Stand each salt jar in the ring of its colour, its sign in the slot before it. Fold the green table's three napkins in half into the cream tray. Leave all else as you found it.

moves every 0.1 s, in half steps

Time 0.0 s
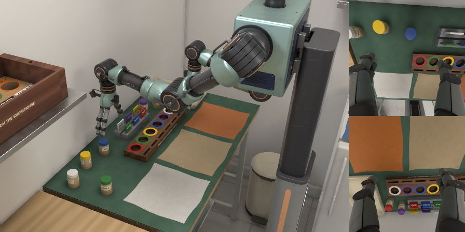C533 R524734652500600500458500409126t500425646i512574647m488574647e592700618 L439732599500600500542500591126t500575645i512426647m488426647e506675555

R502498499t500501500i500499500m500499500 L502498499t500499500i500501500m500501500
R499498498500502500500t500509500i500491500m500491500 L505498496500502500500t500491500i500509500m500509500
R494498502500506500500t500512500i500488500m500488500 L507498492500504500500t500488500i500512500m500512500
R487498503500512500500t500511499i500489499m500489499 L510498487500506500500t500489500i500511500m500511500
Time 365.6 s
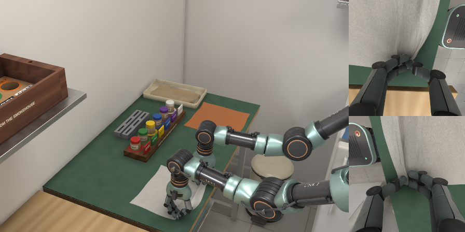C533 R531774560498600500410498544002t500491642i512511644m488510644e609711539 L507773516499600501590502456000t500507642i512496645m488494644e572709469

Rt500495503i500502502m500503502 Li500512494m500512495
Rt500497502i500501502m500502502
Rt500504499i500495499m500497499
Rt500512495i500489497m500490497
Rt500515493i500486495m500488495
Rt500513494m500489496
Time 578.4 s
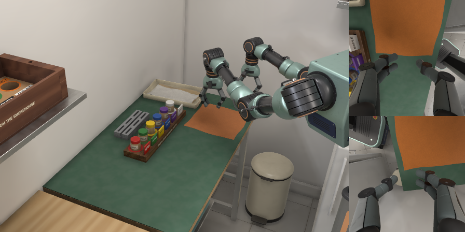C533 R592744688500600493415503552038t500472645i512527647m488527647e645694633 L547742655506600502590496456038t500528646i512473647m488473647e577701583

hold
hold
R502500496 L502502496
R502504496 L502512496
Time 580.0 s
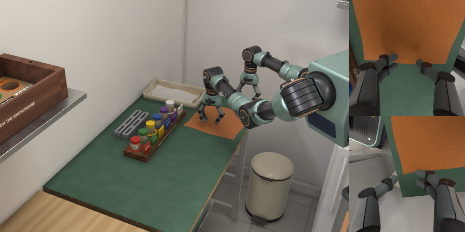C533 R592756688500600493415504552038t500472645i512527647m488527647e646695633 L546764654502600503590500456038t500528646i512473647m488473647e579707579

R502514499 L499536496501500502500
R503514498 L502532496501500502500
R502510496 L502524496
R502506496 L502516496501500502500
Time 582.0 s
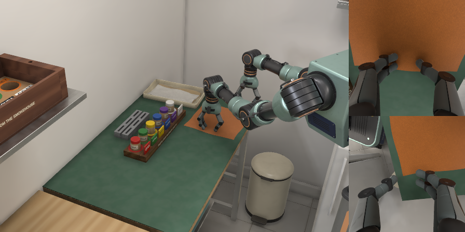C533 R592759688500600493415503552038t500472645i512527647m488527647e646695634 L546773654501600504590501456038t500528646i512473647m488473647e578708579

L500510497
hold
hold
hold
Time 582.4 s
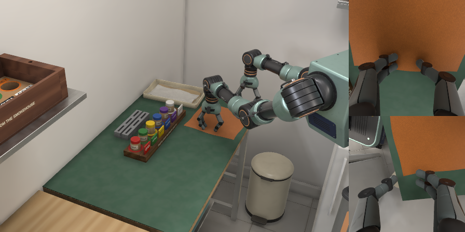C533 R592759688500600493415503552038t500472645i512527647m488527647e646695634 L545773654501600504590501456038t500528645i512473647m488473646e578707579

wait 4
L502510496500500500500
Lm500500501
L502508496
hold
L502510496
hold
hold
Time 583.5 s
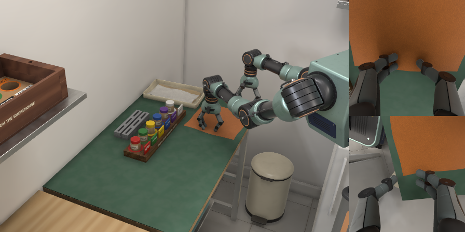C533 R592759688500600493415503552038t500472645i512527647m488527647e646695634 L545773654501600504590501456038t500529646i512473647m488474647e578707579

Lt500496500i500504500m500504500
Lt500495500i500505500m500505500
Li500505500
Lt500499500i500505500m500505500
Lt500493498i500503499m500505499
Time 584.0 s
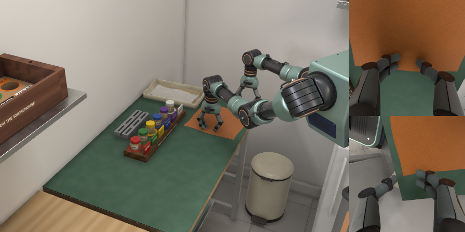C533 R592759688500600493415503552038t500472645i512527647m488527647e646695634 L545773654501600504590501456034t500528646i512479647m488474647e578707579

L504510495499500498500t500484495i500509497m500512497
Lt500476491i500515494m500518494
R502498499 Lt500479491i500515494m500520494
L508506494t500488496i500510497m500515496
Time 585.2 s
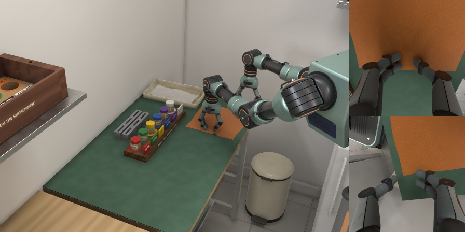C533 R592759688500600493415503552038t500472645i512527647m488527647e646695634 L546773654501600503590500456024t500522646i512479647m488483647e578707579

Li500501500
Lt500503501m500486503
L500502497t500502501
L499500498i500501499
L499494498t500500501
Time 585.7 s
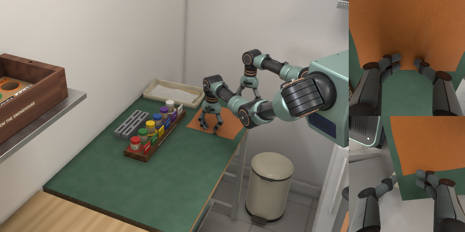C533 R592759689500600493415503552038t500472645i512527647m488527647e646695634 L546773654501600503590500456027t500523646i512480647m488479647e578707579

L499488498t500499500
L500482497m500493501
L502480496t500498499m500505498
L502484496t500498499m500510497
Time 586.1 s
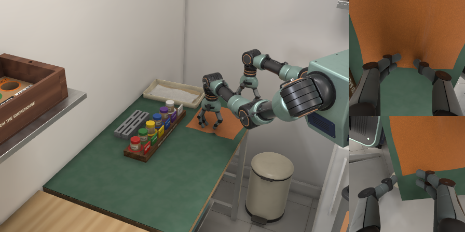C533 R592759689500600493415503552038t500472645i512527647m488527647e646695634 L545770654501600503590500456029t500522646i512480646m488473648e578707579

Lm500510498
hold
hold
hold
L504494495t500505500i500494500m500494500
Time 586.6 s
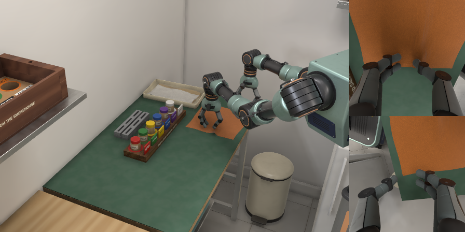C533 R592759689500600493415504552038t500472645i512527647m488527647e646695634 L545769654502600503590500456024t500521646i512480646m488480647e578707579

L508492491501500502500t500512500i500488500m500488500
L510494493i500489500
L509498496
L505502496
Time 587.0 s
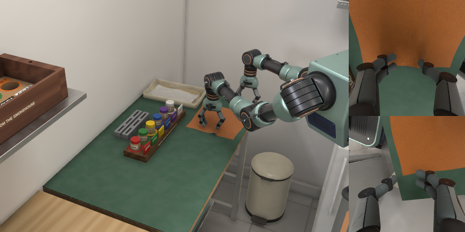C533 R592759689500600493415503552038t500472645i512527647m488527647e646695634 L546769653501600504590501456045t500532646i512470646m488470647e580709578

L505504496
L502506496
L503508498
L500510497
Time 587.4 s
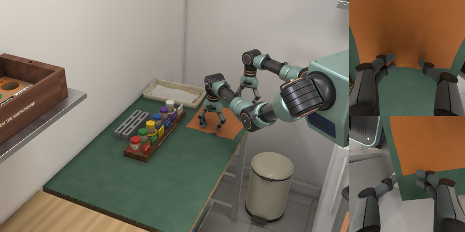C533 R592759689500600493415503552038t500472645i512527647m488527647e646695634 L547770653501600504590501456048t500533646i512468646m488469647e580709578

L502508499
L500504497
hold
hold
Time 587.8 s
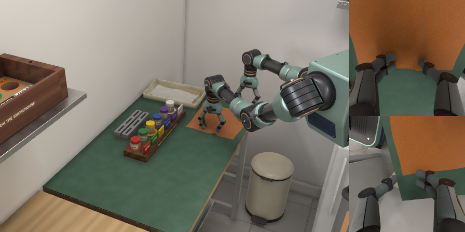C533 R592759689500600493415503552038t500472645i512527647m488527647e646695634 L547772653501600504590501456048t500533646i512468646m488469647e580709578

L502498499
L502502499
L502506499
L500508497
L500508497
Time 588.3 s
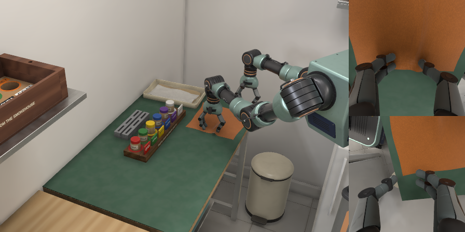C533 R592759689500600493415503552038t500472645i512527647m488527647e646695634 L547773653501600504590501456047t500533646i512468646m488469647e580709578

L502510496m500499500
Lm500498500
hold
hold
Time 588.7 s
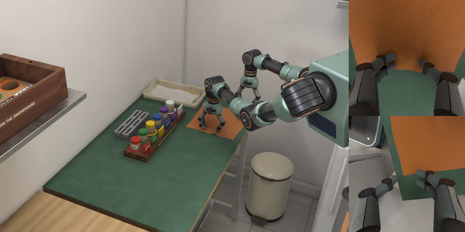C533 R592759688500600493415503552038t500472645i512527647m488527647e646695634 L547773653501600504590501456047t500533645i512468646m488469646e579709578

Lm500498501
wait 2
Lt500495500i500505500m500503501
L502510496501500502500m500504501
Li500505500
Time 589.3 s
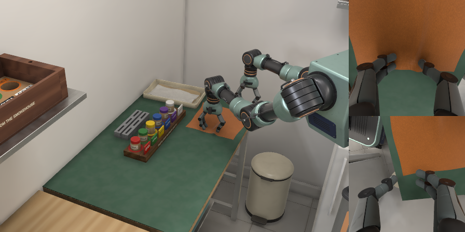C533 R592759688500600493415503552038t500472645i512527647m488527647e646695634 L547773653500600504590501456046t500533646i512471646m488469647e580709578

Li500505500m500505500
Lt500495500i500504500
hold
Lt500494499i500503499
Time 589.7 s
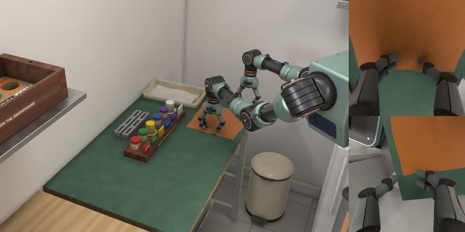C533 R592759688500600493415503552038t500472645i512527647m488527647e646695634 L547773653500600504590502456043t500533646i512476646m488469647e580709578

Lt500485496i500509497m500512497
Lt500476492i500515495m500519495
Lt500477492i500515495m500521495
Lt500485495i500512497m500519496
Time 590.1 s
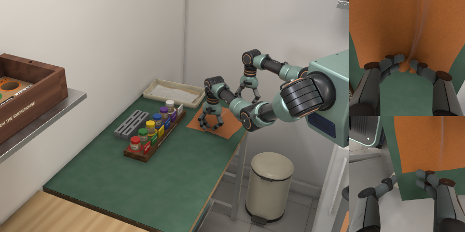C533 R592760689500600493415504552038t500472645i512527647m488527647e646695634 L546774653499600505590503456010t500512639i512489642m488480644e580709578

L508504494499500498500t500496500i500505500m500511498
Lt500501503m500506500
Lt500504504i500500503m500502502
Lt500505504i500498503m500500502
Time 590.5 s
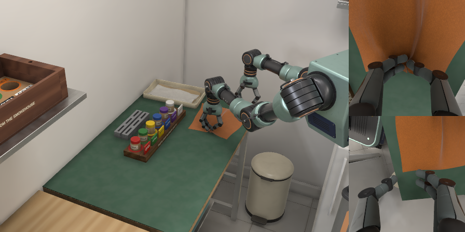C533 R592759689500600493415503552038t500472645i512527647m488527647e646695634 L547774653500600504590502456000t500508640i512493642m488488643e580709578

Lt500505503m500499502
hold
Lt500504502i500499501
Lm500498502
Lt500504502i500498501
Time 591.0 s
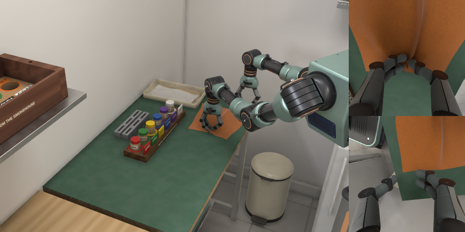C533 R592759688500600493415503552038t500472645i512527647m488527647e646695634 L546773653500600504590502456005t500512643i512492645m488488644e580709578

hold
Li500499501
Lt500497499i500504499m500503500
Lt500489495i500510496m500509497
Lt500483492i500515493m500514495
L506506495t500485493i500513494m500514495
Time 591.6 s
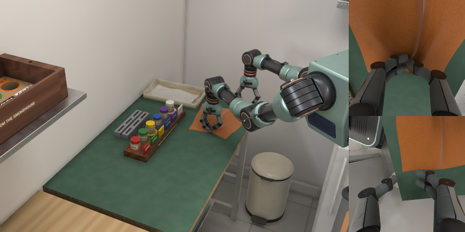C533 R592759689500600493415503552038t500472645i512527647m488527647e646695634 L546774653500600504590502456000t500507642i512495644m488492644e580709578

Li500513494
Lt500486493m500512495
Li500514494
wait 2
R504502495t500496500i500504500m500504500 L505496496501500494500
R505506494501500502500 L504488495503500490500m500512495
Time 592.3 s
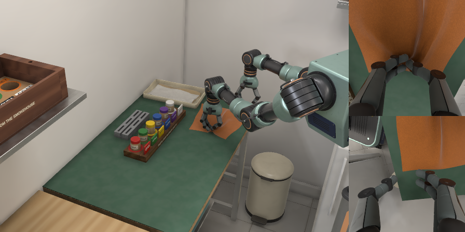C533 R592759688500600493415503552038t500472645i512527647m488527647e646695634 L547773653500600504590502456000t500507642i512495645m488492644e580709578

R507508492 L502486496505500486500i500514493m500512495
R510508493504500502500 L499486496505500484500t500486493
R508508491 L498488497507500482500
R507508492 L498492497507500482500m500512495
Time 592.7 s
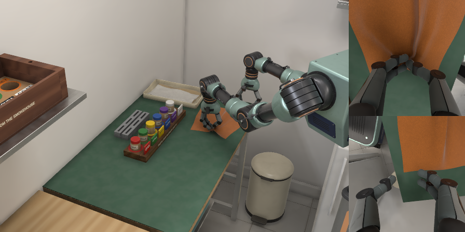C533 R593762687499600495415502552045t500468645i512531647m488531647e648700631 L547771653512599508590493456000t500507642i512495645m488493644e576709577

R505506494501502502500 L500494497505500481500
R506508495 L499494498505500481500t500485492i500515493
R506506495501500502500 L499496498507500482500
R506504495 L500498497507502482500
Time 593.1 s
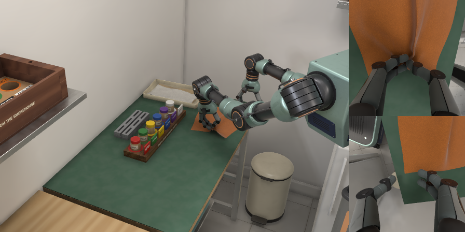C533 R594764687498600496415501553045t500468645i512531647m488531647e649702630 L547771653523597511588484456000t500507642i512495645m488493644e571707576

R505504494503500500500 L500496497508502481500
R504504495 L499494498508500481500m500512494
R504502495501500502500 L499498496507500482500
R503500498501500502500 L500498497507500482500
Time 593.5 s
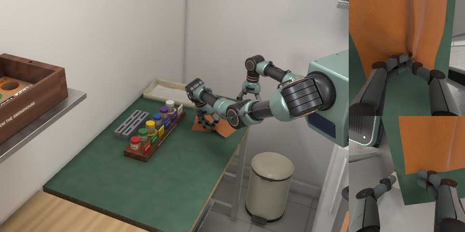C533 R594765686498600497415499553045t500468645i512531647m488531647e649704628 L547770653537592516585474454000t500507642i512496645m488494644e566705576

R503500498 L500498497506500485500
L500496497504500489500
hold
hold
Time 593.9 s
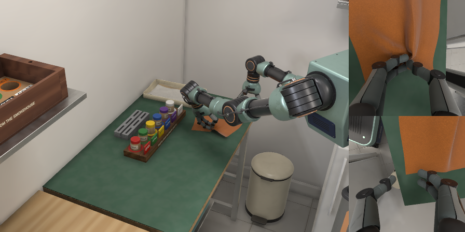C533 R594765686497600497415499553045t500468645i512531647m488531647e650705628 L546770653544588518582468453000t500507642i512496645m488494644e562702576

hold
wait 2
L505498496
hold
hold
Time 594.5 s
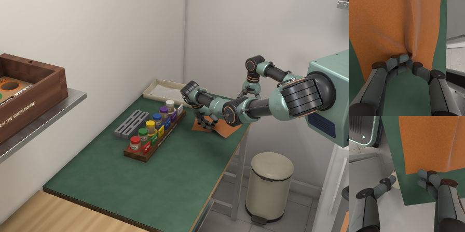C533 R594765686497600497415499553045t500468645i512531647m488531647e649705628 L547770653544588518583468453000t500507642i512496645m488494644e563702576

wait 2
L505498496 B501500501
L511498494 B503500502
L517498492499502498500 B506500504
L520498493 B509500506
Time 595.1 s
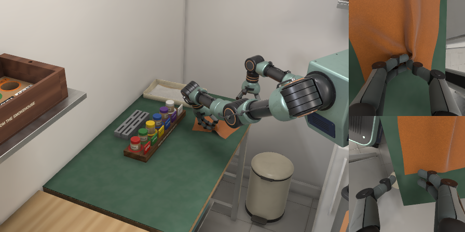C533 R593765686497600497415499552045t500468645i512531647m488531647e648705629 L547770653544588518583468453000t500507642i512496645m488494644e563704576

L524498495500504500500 B511500508
L530500492 B512499509
L533496490500504500500 B514499510
L537496486500504500500 B515499511
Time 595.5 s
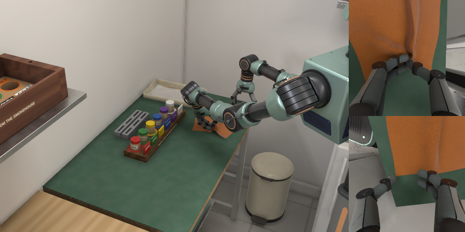C533 R587765689497600497413499550045t500468645i512531647m488531647e644704633 L547770653544588518583468454000t500507642i512496645m488494644e564709575

L537496489500506500500 B516500512
L537500489 B516500512
L536498488500506500500 B517500512
L537500486 B516500512
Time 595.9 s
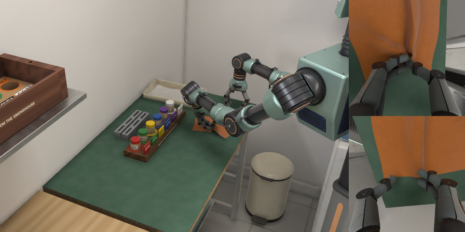C533 R578765692497600497412499547045t500468645i512531647m488531647e637704638 L547770653544588518583468454000t500507642i512496645m488494644e565714575

L537496489500504500500 B516500511
L533496490500504500500 B514499510
L528496491500504500500 B513499509
L527500492500504500500 B511500508
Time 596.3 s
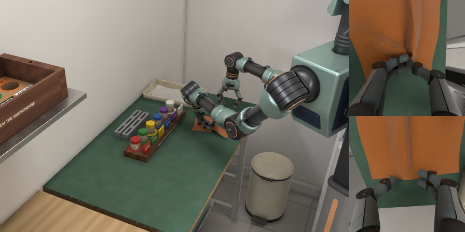C533 R571765695498600497411499545045t500468645i512531647m488531647e631705642 L547770653544588518583468454000t500507642i512496645m488494644e566718576

L521498494 B509500507
L515498493500502500500 B506500505
B504500503
R503498498501500502500 L508496497
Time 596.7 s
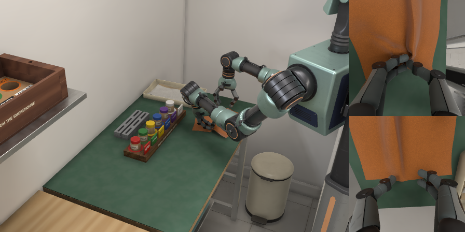C533 R567765696498600497410499543045t500468645i512531647m488531647e628705644 L546770653544588518583468454000t500507642i512496645m488494644e566719577

hold
R503498498
hold
hold
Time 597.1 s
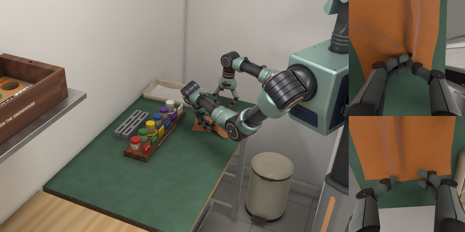C533 R567765696497600497410498543045t500468645i512531647m488531647e628705644 L547770653544588518583468454000t500507642i512496645m488494644e566719577

hold
R502504499t500497500i500503500m500503500
R500508497
R500514497t500498500
R500514497
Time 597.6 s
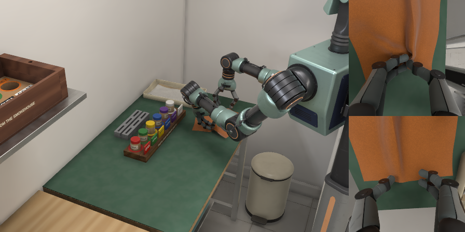C533 R566767696497600497410498543050t500466645i512533647m488533647e628705644 L547770653544588518583468454000t500507642i512496645m488494644e566719577

R500516497
R499516498
R499514498
R500512497
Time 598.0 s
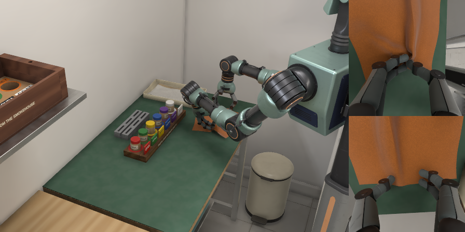C533 R566771696497600498410498543050t500466645i512533647m488533647e627704645 L547770653544588518583468454000t500507642i512496645m488494644e566719577

hold
hold
hold
R502498499
R502502499
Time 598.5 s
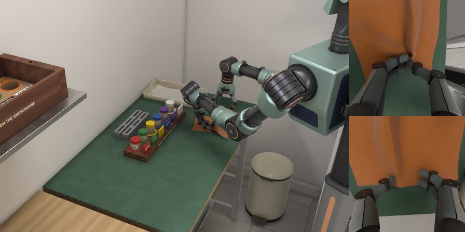C533 R566772696497600497410498543050t500466645i512533647m488533647e627704645 L547770653544588518583468454000t500507642i512496645m488494644e566719577

R502506499
R502510496
R502510496
hold
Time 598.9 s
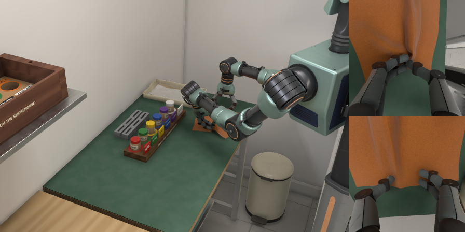C533 R565773696497600498410498543051t500465645i512533647m488533647e627703646 L547770653544588518583468454000t500507642i512496645m488494644e566719577

hold
hold
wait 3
Rt500505500i500495500m500496500
Rt500508500i500493500m500494500
